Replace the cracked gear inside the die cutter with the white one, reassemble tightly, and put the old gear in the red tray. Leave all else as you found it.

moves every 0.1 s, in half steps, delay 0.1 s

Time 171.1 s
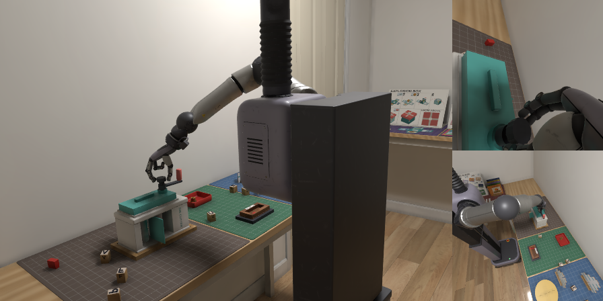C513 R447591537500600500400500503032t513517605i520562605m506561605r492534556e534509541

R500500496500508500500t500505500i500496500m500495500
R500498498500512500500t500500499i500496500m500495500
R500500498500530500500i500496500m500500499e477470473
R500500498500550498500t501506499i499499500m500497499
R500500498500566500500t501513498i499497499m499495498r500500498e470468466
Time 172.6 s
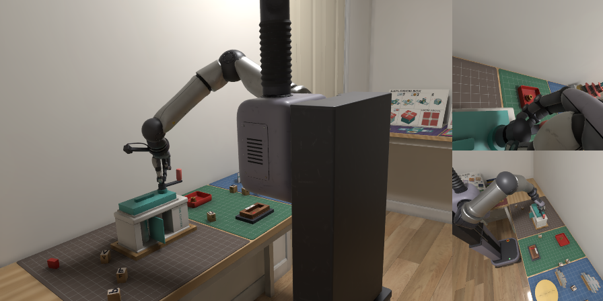C513 R447591537500600499510501599023t512520605i520556605m505556605r492534550e508506521

R502498496500648500500
R502498496500648500500
R502498496498638498500
R502498496498600498500r500501499
hold
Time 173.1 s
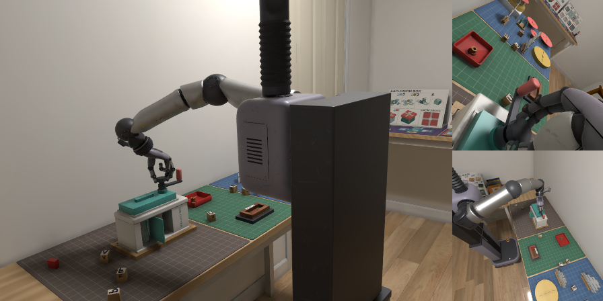C513 R447591536500600500590501544023t511521605i520556605m505556606r492535548e496523516

R504498497500522500500
hold
hold
hold
R502498498500500500500
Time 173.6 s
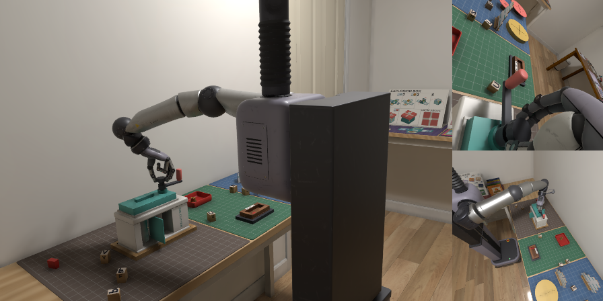C513 R447591536500600499598500521023t512521605i520557605m505556606r492536547e494529515

hold
hold
hold
R502498498500496500500t501512497i499496499m500495498
R502498498500484500500t500505499i500498499m500498499
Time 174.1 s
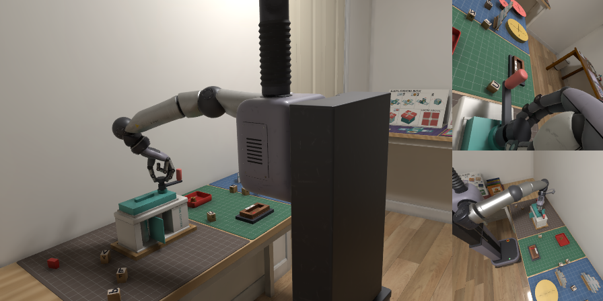C513 R447591536500600499598500520023t512521605i520557605m505556606r492536547e494529514

R502498498500446500500t500499500i500501500m500501500
R502498498500404500500t500498500i500502500m500502500
R502498500500370500500t500497500i500503500m500503500
R502498500500354500500t499496500i500504500m500504500
R502498498500350500500t500495500i500505500m500506500r500499503
